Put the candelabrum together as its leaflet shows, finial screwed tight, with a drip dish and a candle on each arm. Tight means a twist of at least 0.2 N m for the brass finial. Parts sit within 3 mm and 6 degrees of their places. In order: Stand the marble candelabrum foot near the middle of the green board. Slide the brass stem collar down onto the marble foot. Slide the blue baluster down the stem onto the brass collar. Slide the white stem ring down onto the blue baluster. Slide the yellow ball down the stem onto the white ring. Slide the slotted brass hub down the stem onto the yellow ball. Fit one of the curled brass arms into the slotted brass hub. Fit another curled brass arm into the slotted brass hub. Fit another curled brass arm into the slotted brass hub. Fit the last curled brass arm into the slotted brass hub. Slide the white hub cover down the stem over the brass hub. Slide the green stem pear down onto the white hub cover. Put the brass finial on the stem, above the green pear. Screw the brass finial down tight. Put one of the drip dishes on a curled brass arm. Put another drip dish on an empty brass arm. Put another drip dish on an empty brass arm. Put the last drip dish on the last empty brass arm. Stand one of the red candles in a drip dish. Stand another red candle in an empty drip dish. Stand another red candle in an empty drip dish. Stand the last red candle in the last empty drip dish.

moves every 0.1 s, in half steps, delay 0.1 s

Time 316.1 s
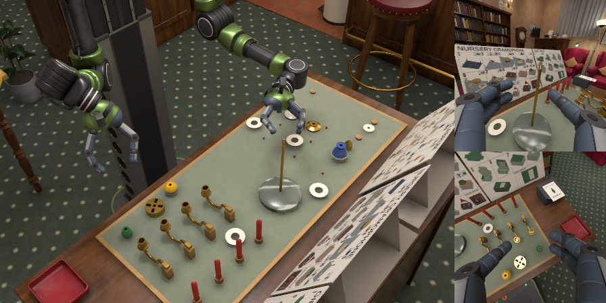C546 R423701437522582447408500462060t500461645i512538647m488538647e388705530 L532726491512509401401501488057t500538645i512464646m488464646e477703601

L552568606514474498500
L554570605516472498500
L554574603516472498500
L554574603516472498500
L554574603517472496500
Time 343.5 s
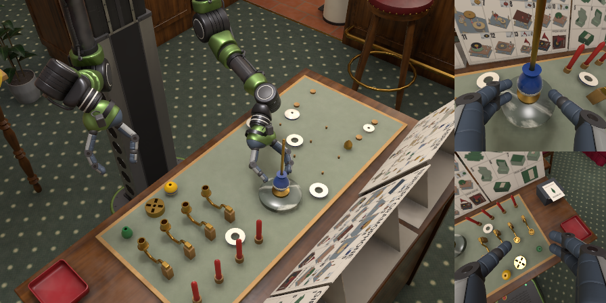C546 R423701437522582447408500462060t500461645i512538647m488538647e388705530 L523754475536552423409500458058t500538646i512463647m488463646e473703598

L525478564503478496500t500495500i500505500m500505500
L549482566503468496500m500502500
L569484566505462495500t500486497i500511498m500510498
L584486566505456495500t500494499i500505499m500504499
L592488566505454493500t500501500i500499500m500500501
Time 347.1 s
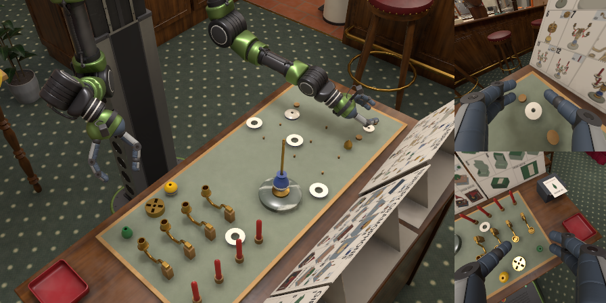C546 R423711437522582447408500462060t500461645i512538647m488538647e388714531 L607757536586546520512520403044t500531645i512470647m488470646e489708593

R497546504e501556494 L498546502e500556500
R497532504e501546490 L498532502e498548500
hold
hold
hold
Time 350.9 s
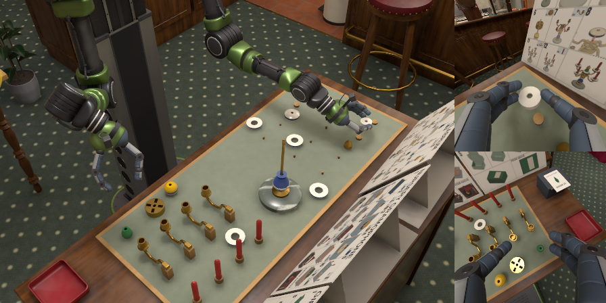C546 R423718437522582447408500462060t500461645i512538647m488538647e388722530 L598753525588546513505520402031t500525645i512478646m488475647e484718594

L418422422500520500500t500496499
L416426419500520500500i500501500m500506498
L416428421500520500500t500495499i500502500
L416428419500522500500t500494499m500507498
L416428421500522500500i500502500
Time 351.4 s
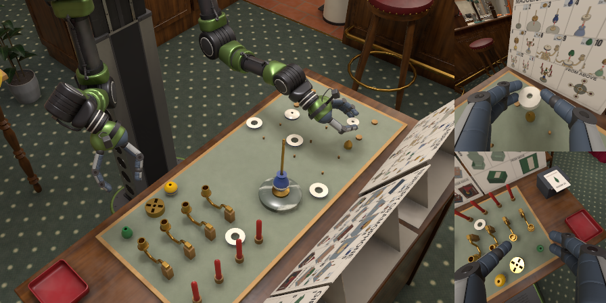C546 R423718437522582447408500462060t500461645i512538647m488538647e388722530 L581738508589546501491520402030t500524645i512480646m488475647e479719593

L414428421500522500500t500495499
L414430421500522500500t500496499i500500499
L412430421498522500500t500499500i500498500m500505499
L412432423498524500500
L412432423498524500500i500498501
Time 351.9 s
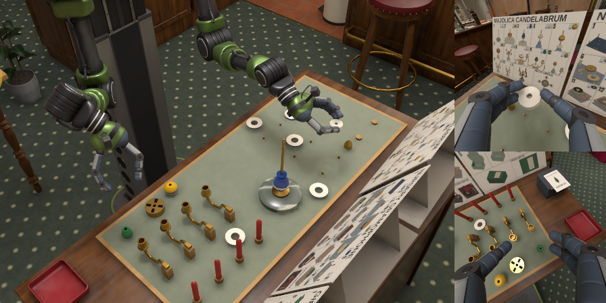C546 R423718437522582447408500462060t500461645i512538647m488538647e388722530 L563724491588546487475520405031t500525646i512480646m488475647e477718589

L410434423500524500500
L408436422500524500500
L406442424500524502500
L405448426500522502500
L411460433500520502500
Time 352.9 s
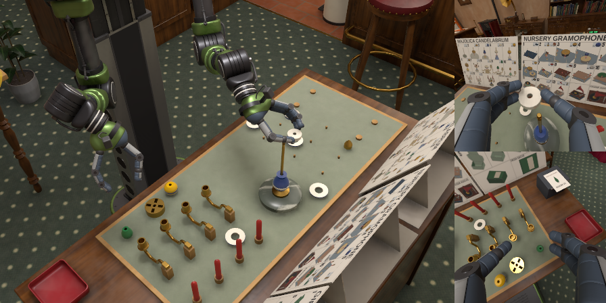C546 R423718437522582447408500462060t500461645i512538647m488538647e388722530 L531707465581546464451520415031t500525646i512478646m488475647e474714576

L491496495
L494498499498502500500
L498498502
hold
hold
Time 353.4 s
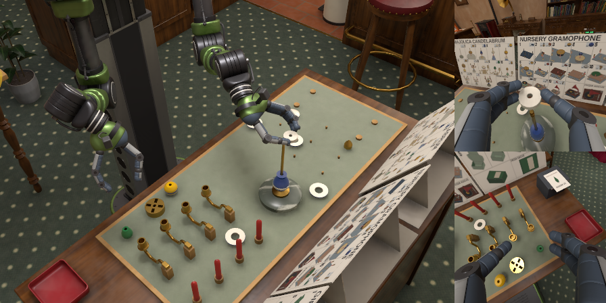C546 R423718437522582447408500462060t500461645i512538647m488538647e388722530 L530707464581546463450519415031t500525646i512478646m488475647e474714576

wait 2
L493500505
L487502508
L478506513
L476512515
L480516513
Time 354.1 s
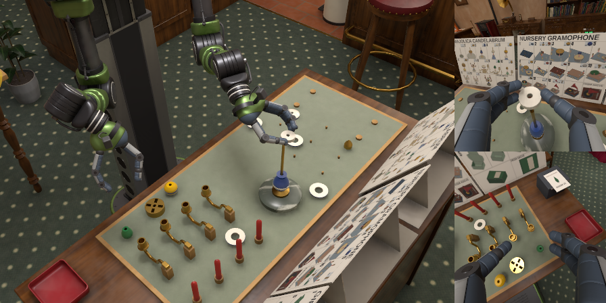C546 R423718437522582447408500462060t500461645i512538647m488538647e388722530 L527708465581546463450519415031t500525646i512478646m488475647e473715578

L489518508
L495516503
L500514502
hold
hold
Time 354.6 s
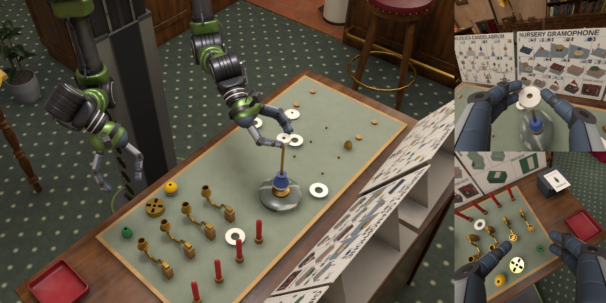C546 R423718437522582447408500462060t500461645i512538647m488538647e388722530 L526711466581546463450519415031t500525646i512478646m488475647e472716579

L499500504
hold
L499498504
hold
L499502504
L499512504
L499530504
L500554502
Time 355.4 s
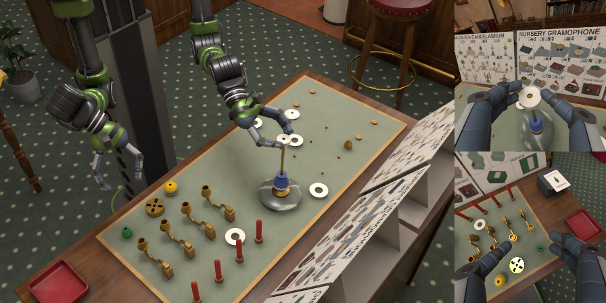C546 R423718437522582447408500462060t500461645i512538647m488538647e388722530 L526713466581546463450519415031t500525646i512478646m488475647e472716580

L500578502
L500600502
L499610504
L499612504
L499596504
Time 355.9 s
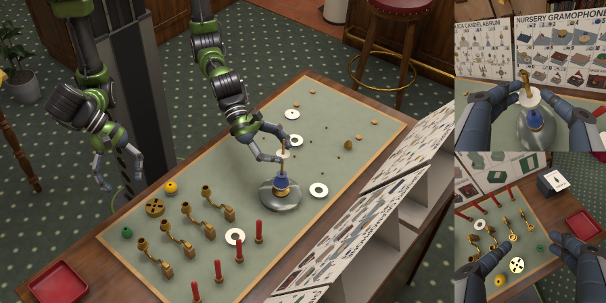C546 R423718437522582447408500462060t500461645i512538647m488538647e388722530 L526732466581546463451519415031t500525646i512478646m488475647e471718585

L499578504
L499554504
L499536504
L500520502500500502500t500499500m500502500
L500510502t500501500m500501500
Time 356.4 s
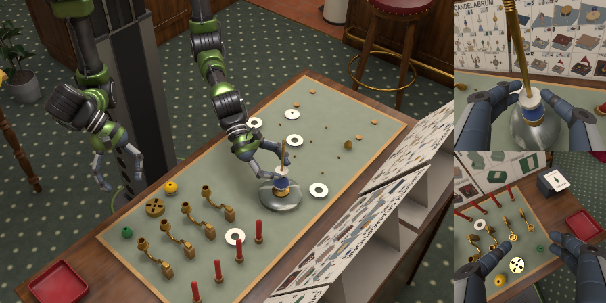C546 R423718437522582447408500462060t500461645i512538647m488538647e388722530 L526744466581546463450519415031t500525646i512478646m488475647e470718586

Lt500502500i500498500m500499500
Lt500503500i500497500m500497500
Lt500503500i500496500m500496500
Li500496500m500498500
hold
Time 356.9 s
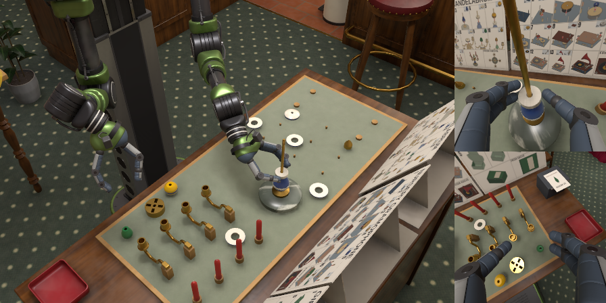C546 R423718437522582447408500462060t500461645i512538647m488538647e388722530 L526745466581546463450519415038t500529646i512475646m488472647e470718586

hold
Li500499501
hold
Li500499500
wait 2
L491494507t500502500i500497500m500498500
L480490511
L463482519
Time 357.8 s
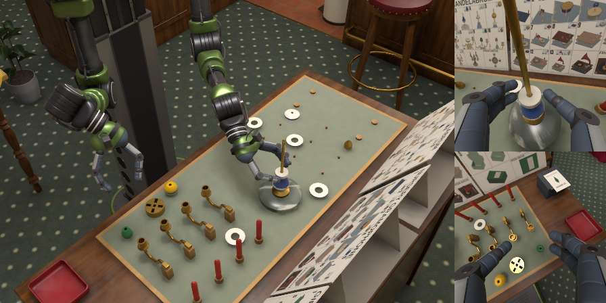C546 R423718437522582447408500462060t500461645i512538647m488538647e388722530 L525745466581546463450519415043t500531646i512471647m488471647e470718587

L446476527t500503500i500497500m500497500
L431478531500502500500t500504500i500496500m500496500
L419482529500506502500i500497500
L404496525497510504500
L388508518497516506500
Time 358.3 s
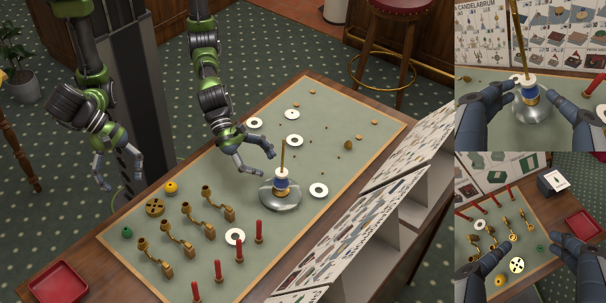C546 R423718437522582447408500462060t500461645i512538647m488538647e388722530 L510741471579547461448518417050t500534646i512467647m488467647e467720594

L375522515497520508500
L367528511495524509500
L365536509494526511500
L365540509494526511500
L366540507494528511500
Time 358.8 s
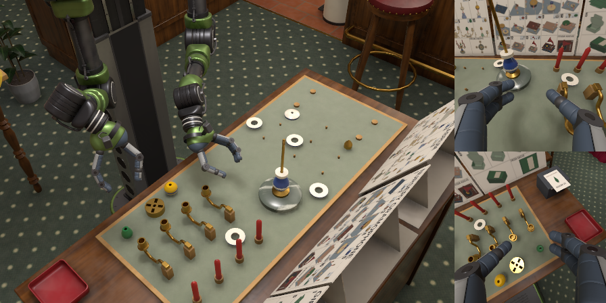C546 R423718437522582447408500462060t500461645i512538647m488538647e388722530 L484747473569550447434512426051t500535646i512467647m488467647e464721602

L365542509496528512500
L365542509496528512500
L368542507496526512500
L380538507496524512500
L394534507497522510500
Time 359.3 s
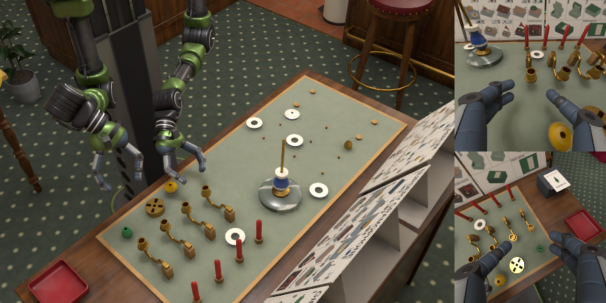C546 R423718437522582447408500462060t500461645i512538647m488538647e388722530 L456756474554553435421505439051t500535646i512467647m488467647e463721605

L416526506497518510500
L437520505497514508500
L457512504499510506500
L473508504
hold
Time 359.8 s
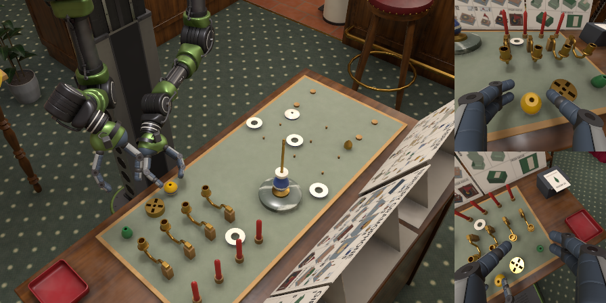C546 R423718437522582447408500462060t500461645i512538647m488538647e388722530 L443760474545554429416500446051t500535646i512467647m488467647e462721604

L493500503
hold
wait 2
L500504502
L500512502
L500522502
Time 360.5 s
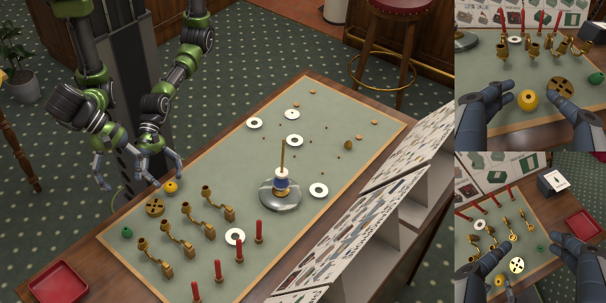C546 R423718437522582447408500462060t500461645i512538647m488538647e388722530 L442761474545555429415500447051t500535646i512467647m488467647e462721604

L500532502
L498534502
L498532502t500495500i500504500m500505500
L500522502t500487500i500512500m500512500
L499516504i500512500m500513500
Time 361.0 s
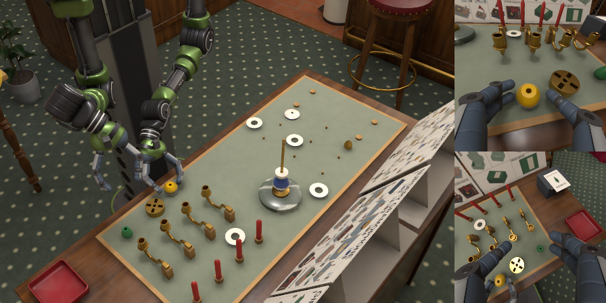C546 R423718437522582447408500462060t500461645i512538647m488538647e388722530 L442767474545555429415500447042t500530646i512471647m488470647e462721603

Li500511500m500501500
Lt500496498i500500499m500503498
Lt500491496i500503498m500509497
Lt500485494i500507497m500514496
L501504504t500486495i500508497
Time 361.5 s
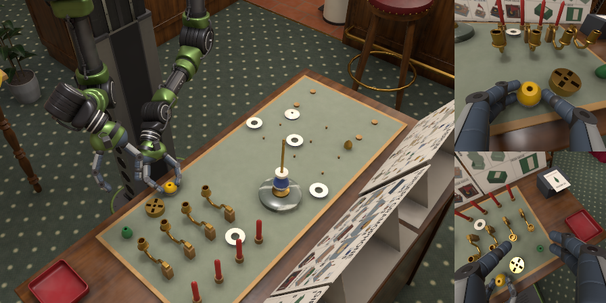C546 R423718437522582447408500462060t500461645i512538647m488538647e388722530 L442768474545554429415500447033t500525645i512477646m488472647e462721603

Lt500486495i500509497m500515496
Lt500486496
hold
L501502506
L501498506
L503486505
L505470505
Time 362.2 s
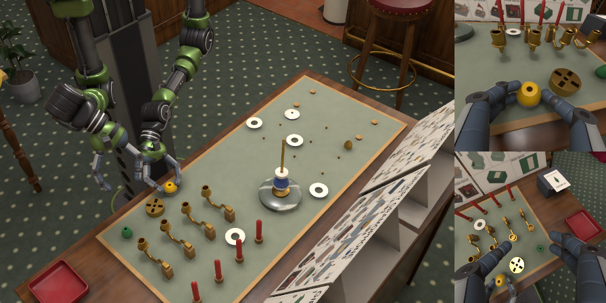C546 R423718437522582447408500462060t500461645i512538647m488538647e388722530 L442768474545555429415500447033t500525645i512477646m488473647e462721603

L514446500498496500500t500489497i500506499m500513497
L529426496498492500500t500491498i500504499m500512497
L552410491498486500500t500490497i500505499
L575402486500482498500t500488497i500507499m500514497
L591400483500478498500t500487496i500508498m500515496
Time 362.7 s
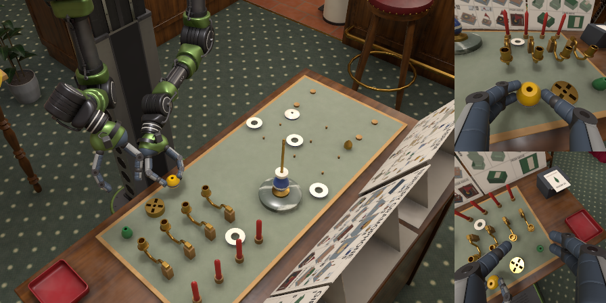C546 R423718437522582447408500462060t500461645i512538647m488538647e388722530 L448756473548554431418500443033t500525645i512477646m488472647e462721604

L602402480500474498500t500486496
L606404481498472500500
L610406481498472500500
L611406483498474500500
L611408483500474498500
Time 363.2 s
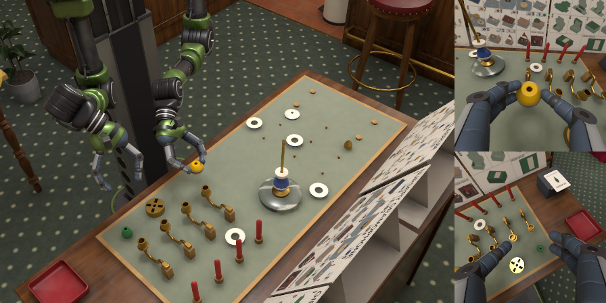C546 R423718437522582447408500462060t500461645i512538647m488538647e388722530 L469736469559554440429500429032t500524645i512478646m488473647e463721598

L613410486500474498500
L613412486500472498500
L615414486500472500500
L617416486500472500500
L621422487500474500500
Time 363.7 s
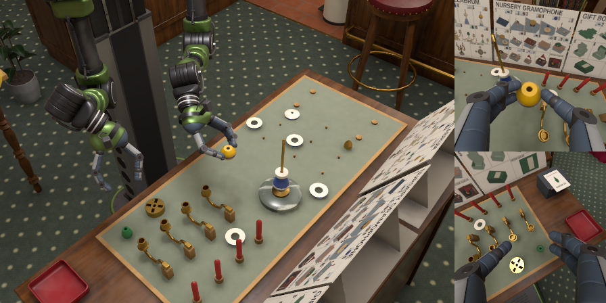C546 R423718437522582447408500462060t500461645i512538647m488538647e388722530 L493719465570554453444500417032t500524645i512478646m488473647e465718586

L623426489500474500500
L622440493500476500500
L614456496500476500500
L599474498500480500500
L579486501500484500500
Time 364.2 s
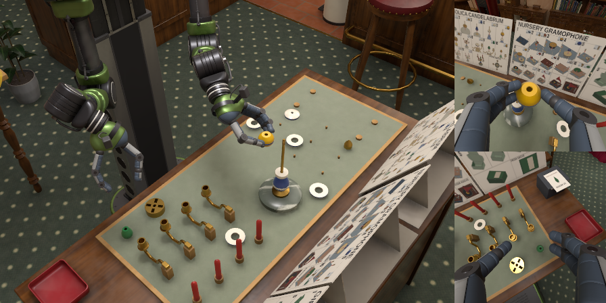C546 R423718437522582447408500462060t500461645i512538647m488538647e388722530 L517706463576555466459500409032t500524645i512478646m488473647e471714574

L556494502498490500500
L536498503498494500500
L522498503
hold
L504498503
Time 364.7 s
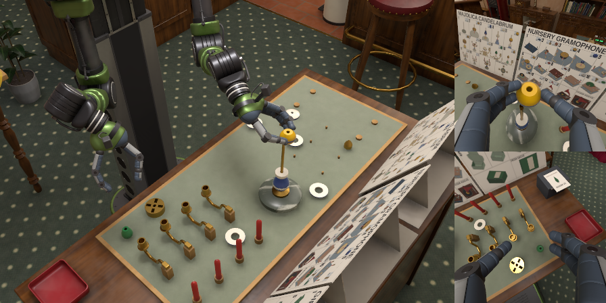C546 R423718437522582447408500462060t500461645i512538647m488538647e388722530 L527705462578555470465500406032t500524645i512478646m488473647e473713572

hold
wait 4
L495500509
L492500515
L487504522
L484508524
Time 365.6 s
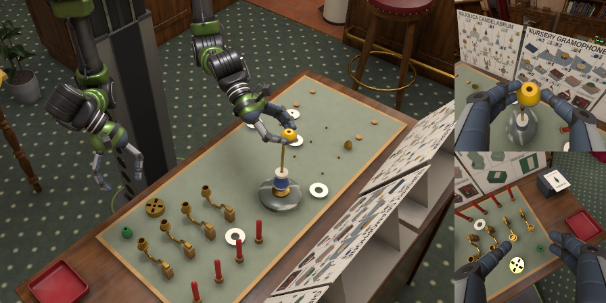C546 R423718437522582447408500462060t500461645i512538647m488538647e388722530 L527706463578554470465500406032t500524645i512478646m488473647e473713573

L487514520
L492516513
L497514506
L499512504
L499506504502500500500
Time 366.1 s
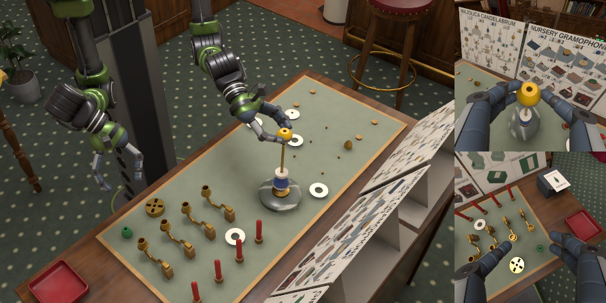C546 R423718437522582447408500462060t500461645i512538647m488538647e388722530 L525709466578554470465500406032t500524645i512478646m488473647e472715576

L499502504
hold
hold
L500506502
L502518502
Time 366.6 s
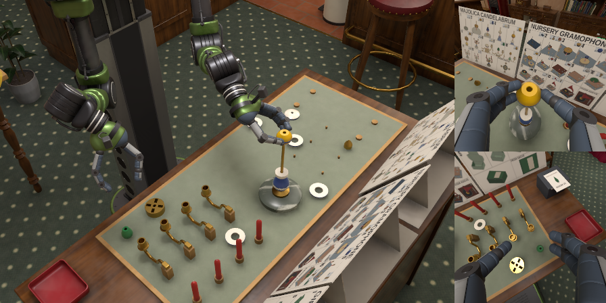C546 R423718437522582447408500462060t500461645i512538647m488538647e388722530 L525710466578555471465501406032t500524645i512478646m488473647e472715576

L501540504
L501562504t500487496m500516495
L499584504
L500598502
L499604504t500489497i500506498m500514496
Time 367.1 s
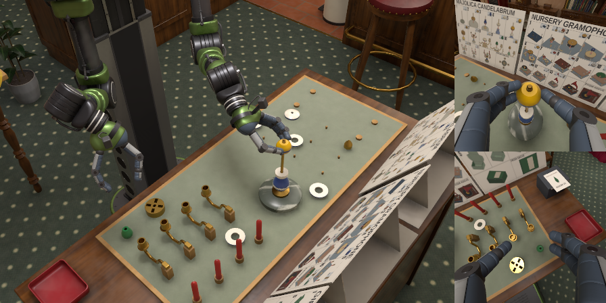C546 R423718437522582447408500462060t500461645i512538647m488538647e388722530 L525723466578555471465501406032t500524645i512478646m488473647e471716580

L499598504t500492498i500504499m500512497
L499580504
L500562502
L500540502t500491498
L500524502t500493499i500503499m500509498
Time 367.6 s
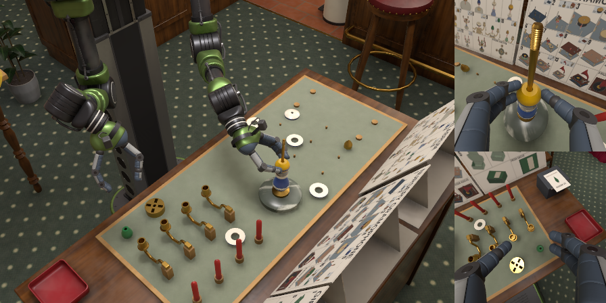C546 R423718437522582447408500462060t500461645i512538647m488538647e388722530 L525739466578555471465501406033t500525645i512477646m488473647e470717583

L500512502t500498500i500501500m500503500
Lt500501500i500499500m500499500
Lt500502500i500498500m500498500
L502504502500500500500t500503500i500497500m500497500
hold
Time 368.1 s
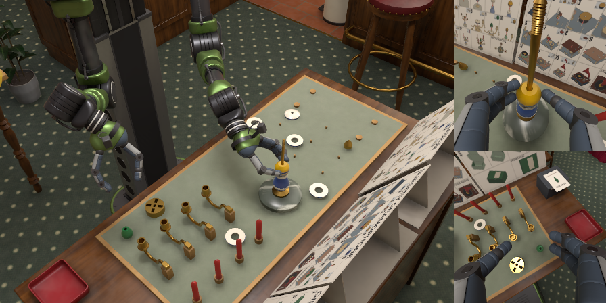C546 R423718437522582447408500462060t500461645i512538647m488538647e388722530 L525740466579555471465501406038t500528646i512474646m488470647e470717583

Lm500499500
R499498504 Lm500501500
hold
hold
hold
R501504506500498500500 L491496505t500504500i500496500m500498500
